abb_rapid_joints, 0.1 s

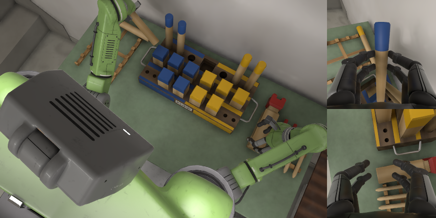R joints 34 -21 81 41 86 -150 45, 427 -316 121, 2 44 -90, 99 -16 -6, 52, tips 18 -34 146, 18 34 146, -18 34 146, -18 -34 146. L joints 10 -2 42 91 132 117 -75, 595 330 230, 54 25 -80, 81 -42 41, 23, tips 18 20 145, 18 -20 145, -18 -20 145, -18 20 146. Torso joints 725. Base. Camera 50 -157 1199, 26 17 -95, 50 -87 -2
T_ROB_R: MoveAbsJ [34.0,-21.0,81.4,41.0,86.4,-150.2,45.4], vmax, fine, tool0;
T_ROB_R: g_MoveTo 51.8;
T_ROB_R: Set_thumb [18.3,-33.8,146.1];
T_ROB_R: Set_index [18.4,34.0,146.2];
T_ROB_R: Set_middle [-18.4,33.8,146.1];
T_ROB_R: Set_ring [-18.4,-33.6,146.1];
T_ROB_L: MoveAbsJ [10.3,-2.0,42.0,91.4,131.9,117.1,-74.7], vmax, fine, tool0;
T_ROB_L: g_MoveTo 23.3;
T_ROB_L: Set_thumb [18.5,19.5,145.5];
T_ROB_L: Set_index [18.4,-19.7,145.4];
T_ROB_L: Set_middle [-18.4,-19.6,145.4];
T_ROB_L: Set_ring [-18.4,19.8,145.6];
Set_torso [724.6];
Set_base [0.0,0.0,0.0];

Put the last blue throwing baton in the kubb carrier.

T_ROB_R: g_MoveTo 52.2;
T_ROB_R: Set_thumb [18.3,-33.3,146.1];
T_ROB_R: Set_index [18.4,34.2,146.3];
T_ROB_R: Set_middle [-18.4,34.0,146.1];
T_ROB_R: Set_ring [-18.4,-33.4,146.1];
T_ROB_L: MoveAbsJ [2.2,-6.5,44.2,98.2,127.1,113.1,-75.6], vmax, fine, tool0;
T_ROB_L: g_MoveTo 8.3;
T_ROB_L: Set_thumb [18.5,-2.5,135.6];
T_ROB_L: Set_index [18.4,11.7,130.1];
T_ROB_L: Set_middle [-18.4,11.9,129.7];
T_ROB_L: Set_ring [-18.4,-11.5,129.9];
Set_base [0.1,-0.2,0.0];
